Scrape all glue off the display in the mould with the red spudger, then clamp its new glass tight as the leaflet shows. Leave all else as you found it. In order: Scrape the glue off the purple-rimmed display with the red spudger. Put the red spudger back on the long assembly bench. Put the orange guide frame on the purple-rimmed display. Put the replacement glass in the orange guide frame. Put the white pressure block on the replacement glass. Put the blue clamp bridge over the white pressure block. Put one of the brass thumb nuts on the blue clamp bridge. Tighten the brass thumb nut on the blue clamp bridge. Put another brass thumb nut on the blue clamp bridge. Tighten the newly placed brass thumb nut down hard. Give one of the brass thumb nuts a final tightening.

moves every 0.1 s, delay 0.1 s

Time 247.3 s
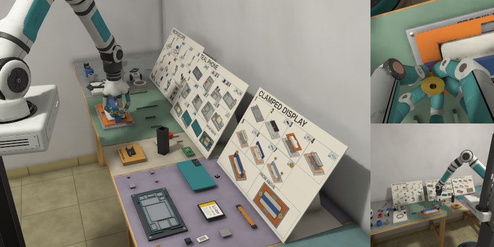C527 R427671608500600500573500568025t500479646i518489646m518511646r495519646l481502646e403528549

Ri501500499m500501499r499499499l500498499
Rt500498500i503500500m501502500r498500499l499497500
Rt500496500i505499500m502504500r497501499l498496500
Ri503500500l498496500
R501500499t500499500r498501499l498497499
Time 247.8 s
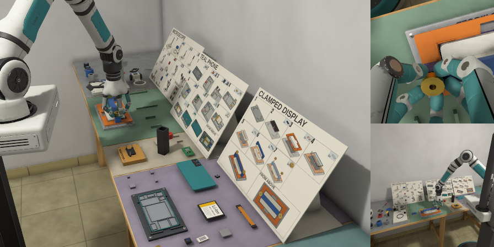C527 R427671608500600500574500568029t500476646i521489646m519513645r493521645l478500646e403528549

R501500499500498500500t500501500m500501500r500501500l499500500
R501500499500481500500t500501500i501501500m499502500r497502501l498498500
R501500499500461501500t500499501i502502501m497504501r495501502l498497502
R501501499500451501500i502502501m497504501r494500501l499496501
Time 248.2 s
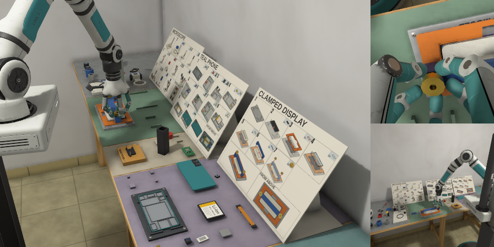C527 R427671608500600500565500576032t500476646i523489646m519516646r491522645l476497645e403528549

R501501499500449500500i502502501m498504501l499496501
R501500499500449500500t500499500
R501500499500449500500m500502500
R502500499501449500500
